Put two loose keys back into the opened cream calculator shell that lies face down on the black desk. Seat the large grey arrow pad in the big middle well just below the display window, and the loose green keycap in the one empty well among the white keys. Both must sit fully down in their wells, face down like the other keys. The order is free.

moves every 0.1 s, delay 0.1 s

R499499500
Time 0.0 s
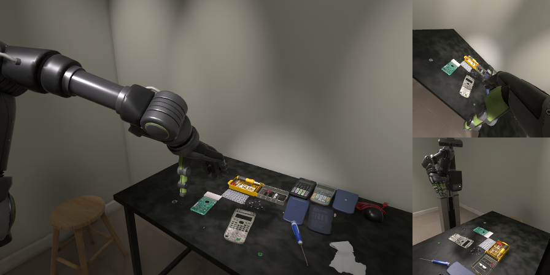C520 R496572371500600500562500579084t516498613i525600610m507602614r489602610l471598591e409506353

Ri499500500m500499500
Ri497500500m499483499r499492502l500498501
Ri494500500m499459487r498467499l501481506
Rm499451466r499446480l502456498
Ri495500499m500466462r500453457l503449477
Rm500486471r501475455l503464464
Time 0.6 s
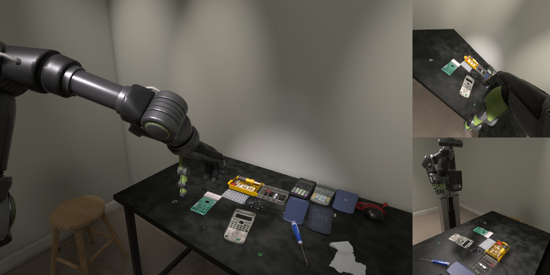C520 R496572371500600500561500579064t516498613i520600609m505557595r487559603l471568596e410506353

Rm501497487r501496470l501487469
Rm501498494l500500485
Rm501499496l501500495
Rm500500497r500500499l501500497
Rl500500498
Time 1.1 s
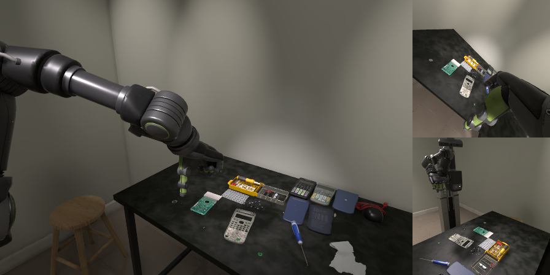C520 R496572371500600500561500579061t516498613i517600609m507550572r488546564l474544560e410506353

R497503504500499500500t500504500i499494500
R494513514500494500500t500509499i500486493
R490524526499489500500t500511495i502482489
R487533536499484500500t501512490i502487489
R485537542499482500500t502513485i502490493
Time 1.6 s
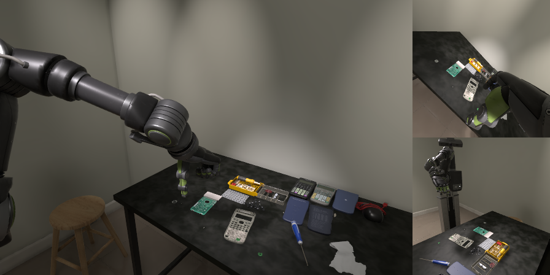C520 R494577375500600500556500583046t516506613i518586604m506550571r488546564l474544558e411507354

R483538545500481500500t502511488i501491498
R483537545500481500500t501510492i501490499
R482536545500481500500t500510497i500495500e520510510
R482535546500482500500t500511499i501495500e521513512
R482534547500482500500t500505500i500498500r500500499
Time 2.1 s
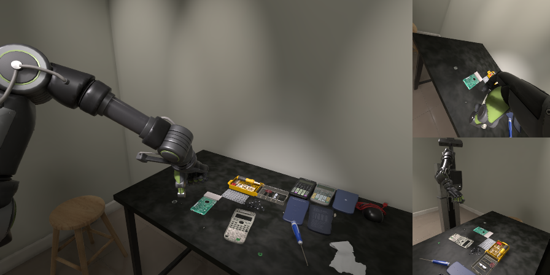C520 R486597398499600498525502597021t518524598i520572597m506550571r488546564l474544558e419511359

R482534548500481500500t500496500i500499500
R482532549500481500500t500499500i500499500
R482532549500481500500t500502500
R482531549500481499500t500504500
R482531548500481499500t500504499
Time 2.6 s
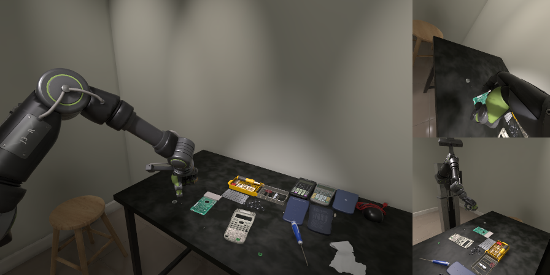C520 R478613422500600497493503600016t518528598i520570597m506550571r488546563l474544558e427521368

R482532548500481499500t501503498i501496499m500500499
R482534546500482500500t500500499i500499500
R485534540500483500500t500501499i500498499
R488532530500486500500t500501500i500502500
R493528518501489499500m500500501
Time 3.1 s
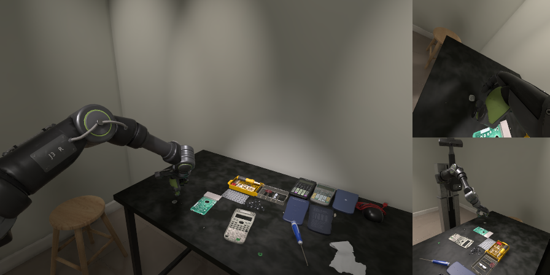C520 R471628441501600496466504594013t519530597i521568597m506550570r488546563l474544558e433541378

R496522508501492499500t500501501
R499511502
hold
hold
hold
hold
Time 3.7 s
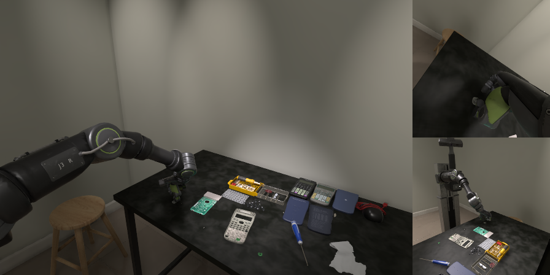C520 R469637446502600497455504589012t519532597i521569597m506550571r488546563l474544558e436552380

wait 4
R499501499
R499504499
R500506498
R500505499
R500505499
R500505499
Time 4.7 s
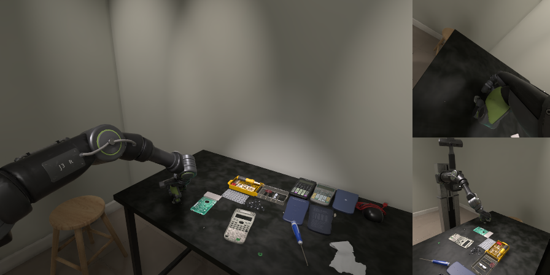C520 R470639446502600497456504590012t519532597i521569597m506550571r488546563l474544558e436553380

R500505499
R499505499
R499504499
hold
R499501500
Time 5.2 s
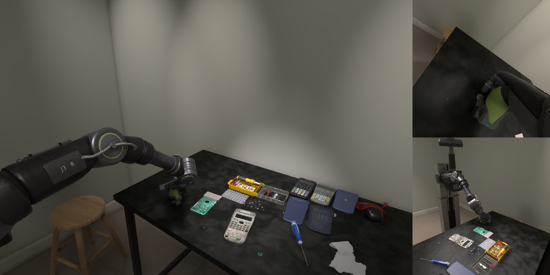C520 R470642446502600497456504590012t519532597i521569597m506550571r488546563l474544558e437555380

R499501500
R499501500
R500501500
hold
R499501499
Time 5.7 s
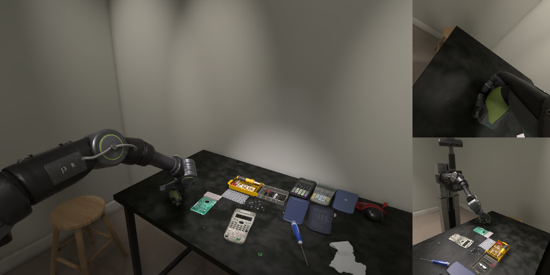C520 R470643446502600497456504590012t519532597i521569597m506550571r488546563l474544558e437556380

R499501499
R499499500
R499499500
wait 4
Ri500499500
Rt500505500i500496500
hold
Rt500504500i500496500
Ri501495499
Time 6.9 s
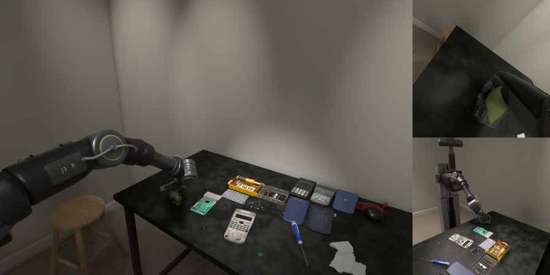C520 R470643446502600497456504590007t519535597i521567597m506550571r488546563l474544558e437556380

Rt500498499i500499499m500500499
Rt500499499i500499499m500500498r500500498l500500498
R499498499t500501499i500499500m500499497
R499496499i500498500r500500498
R499493500m500500497r500500498l501500498
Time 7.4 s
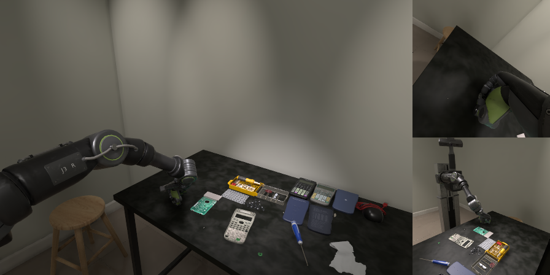C520 R470643446502600497456504590007t518535597i521565596m506550570r488546562l474544557e437556380

R499491500m500500498
R499490500t500501500i500499500m500500498
R499490500t500502500r500501499l500500499
R499492500i500498499m500500499
hold
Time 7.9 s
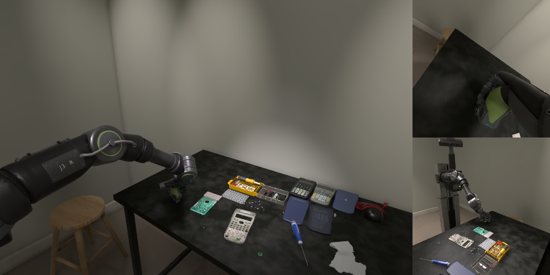C520 R470639446502600497456504590004t518536597i521563597m506550566r488546560l475544555e436554380

hold
Rt500502499
hold
R500496499500501500500
R506485496500506500500
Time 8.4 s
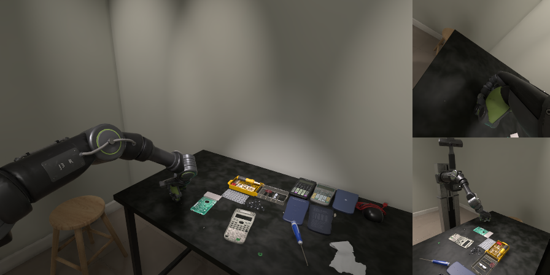C520 R470638446502600497456504590004t518536597i521563596m506550566r488547559l474544555e436553380

R515476492500512501500
R528477486501516501500
R538486480501518501500
R545494477501519501500
R546497478501519501500
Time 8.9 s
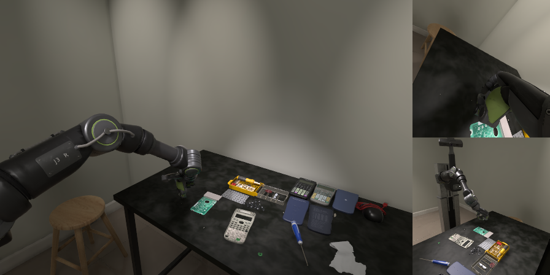C520 R477631442500600497470503595004t518536597i521563596m506550566r488547559l474544555e438546378

R545499477501520500500
R544499477501520500500
R545499477501520500500
R545499478502519500500
R545499478502519500500
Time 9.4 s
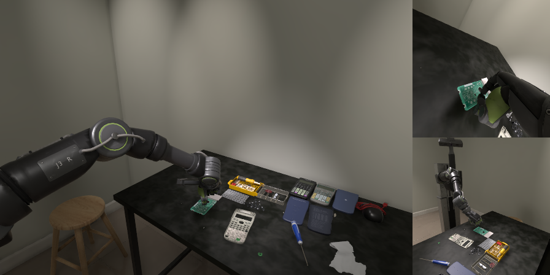C520 R499630431498600499503501600004t518536597i521563596m506550566r488547559l474544555e445548372

R544499477502519500500
R544500477501519499500
R542503478501519499500
R537509481501517499500
R529515486502515500500
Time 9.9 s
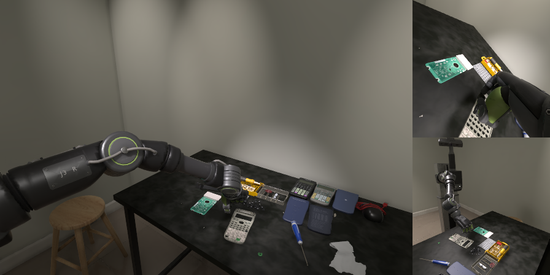C520 R524631419498600502537498593004t518536597i521563596m506550566r488547559l474544555e453555367

R518518491501512500500
R508517495501509499500
R502509499t501503498
R499503500
hold
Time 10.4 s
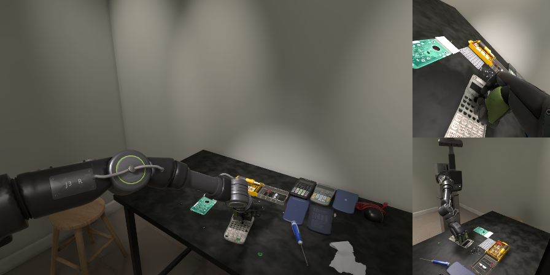C520 R532638415499600504553497585004t518536597i521563596m506550566r488547559l474544555e456563363

hold
hold
R498500500
R498502499
R498504499500499500500
R498504499
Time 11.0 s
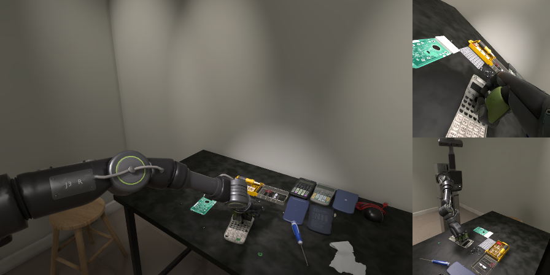C520 R532639415499600505553496585004t519536597i521563596m506550566r488547559l474544555e456564364

R498503499500499500500
R499502499
R499501499
R499501500
hold
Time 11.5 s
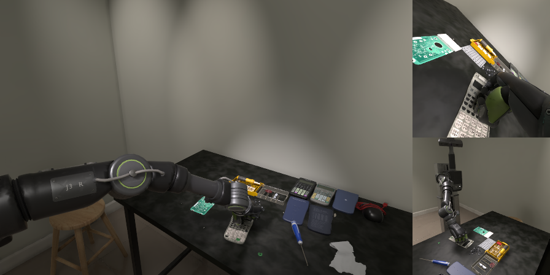C520 R532641415499600505552497585004t519536597i521563596m506550566r488547559l474544555e456566363

R499500500
R499501499
hold
R498501500
R499499500
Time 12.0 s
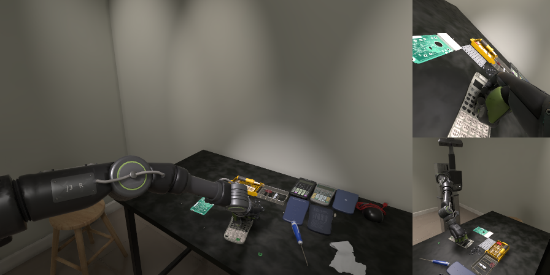C520 R532641415499600505552496585004t519536597i521563597m506550566r488547559l474544555e457566363

hold
hold
hold
hold
hold
R498498500
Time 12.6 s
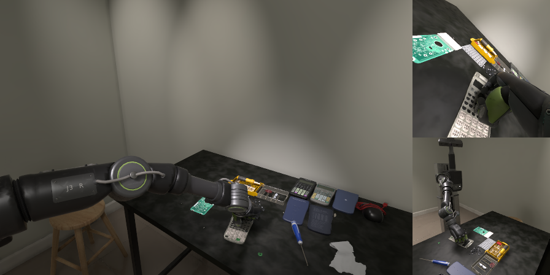C520 R532642415499600505552497585004t519536596i521563597m506550566r488547559l474544555e457567362

Rt500501500i500499500
Rt500501500i500499500
Rt500499500i500501500
Rt500498500i500502500
Rt500497500i500503500
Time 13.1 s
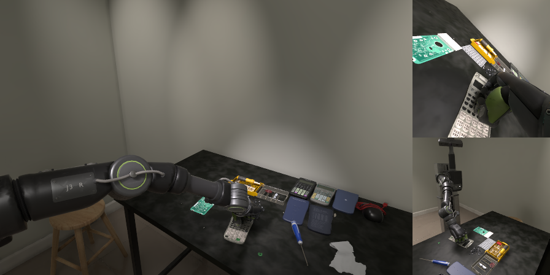C520 R532641415499600505552497585004t519536597i521564597m506550566r488547559l474544555e456566363

Rt500497500i499504501m500500501r500500501l500500501
Rm500500503r500499502
Rm500500504r500499503
R499498500t500499501i500501500r500499503l500500502
R499497500l500500502
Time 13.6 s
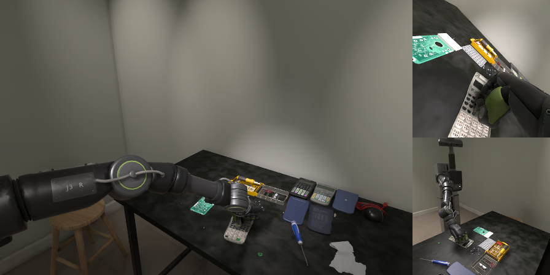C520 R532641415499600505552497585009t519533597i521568598m506549569r488546562l474544555e456566363

R499495500m500500501l500500502
R499493500r500500501
R499490499l500500501
R500488499
R501490498
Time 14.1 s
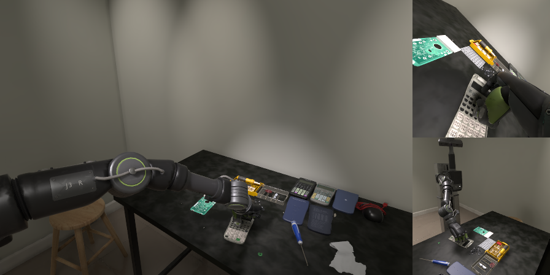C520 R532639415499600505552496585010t518532598i521568597m506549570r488546563l474544558e456564363

hold
hold
hold
R499486497499498500500t500503500i500497500
R500475492498496499500t500502499i500498499
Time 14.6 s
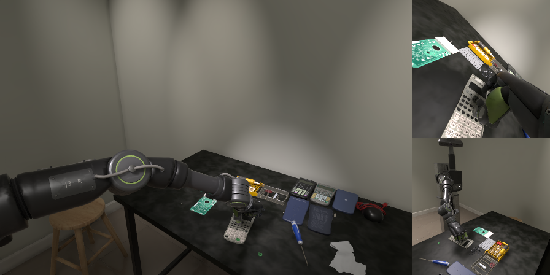C520 R533637414499600505552497585010t518532598i521568597m506549570r488546564l474544558e456563363

R505472478498494498500t500502499i500498499m500500498r500500498l500500498
R508482462498493498500t500499500m500501501r500501500l499500500
R511491451497493499500t500501499i500498499m500501500r500500499l500500499
R512496449497493499500t500500501i500499500m500500502r500500501l500500501
R511499450497492498500t500501500m500500501
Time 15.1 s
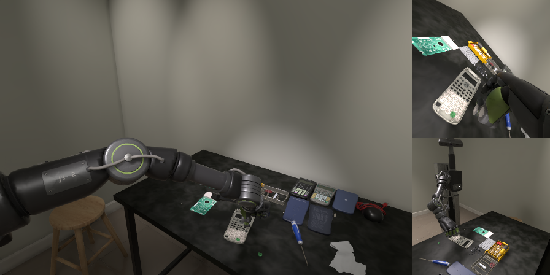C520 R537628399501600501543499590007t519534597i521565596m506550570r488546563l474544557e458555360

R510502451497492498500t500501500i500498500m500500498r500500499l500500499
R508510461498493498500t500500499i500499500m500501500r500500501l500500501
R506519472498495499500t500502499i500498500m500500499r500500499l500500499
R503522485498496499500t500501500i500501500m500500501r500500501l500500501
R500518494499497499500
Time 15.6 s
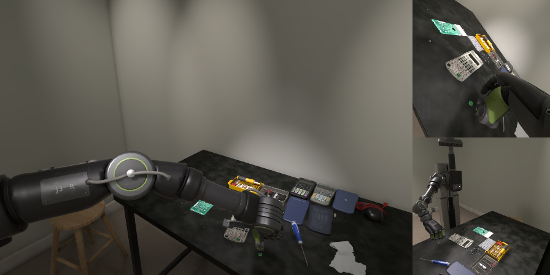C520 R541633381504600497533501595005t519535596i521564597m506550570r488546563l474544557e463558350

R499510499t500500501m500500501
hold
hold
hold
R498500500
R498502500
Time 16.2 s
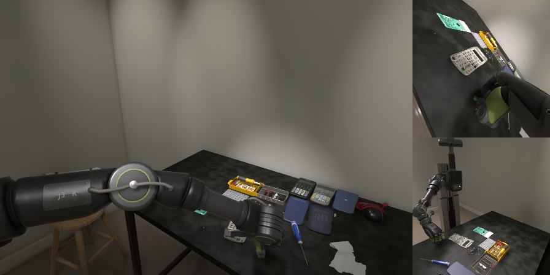C520 R542637380505600497531502595006t518536597i521565596m506550571r488546564l474544558e464563348

R498503500
R499504500
R499504500
R499504500
R498504500
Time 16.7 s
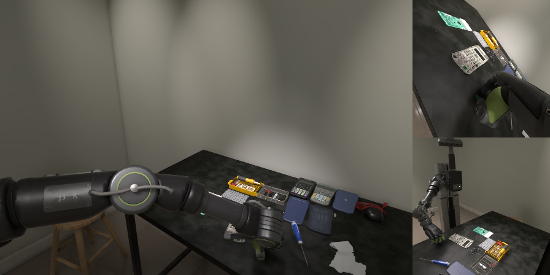C520 R541639380504600497531502595006t518536597i521565596m506550571r488546564l474544558e464564348

R498504500
R499503500
R499502500
R499501499
R499501499
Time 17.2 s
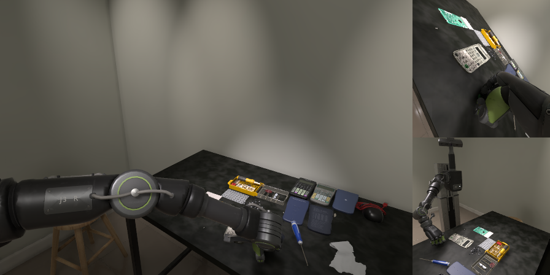C520 R541642380504600497531502595006t518536597i521565596m506550571r488546564l474544558e464566348

hold
R498501500
hold
R499499500
R499498500
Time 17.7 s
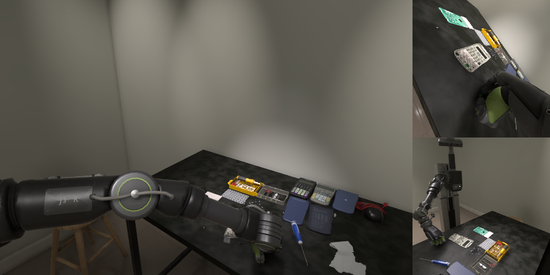C520 R541642380505600497531502595005t518536597i521565596m506550571r488546564l474544558e465567347

hold
hold
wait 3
R499500500500499500500
R499500500499499500500
R499501499
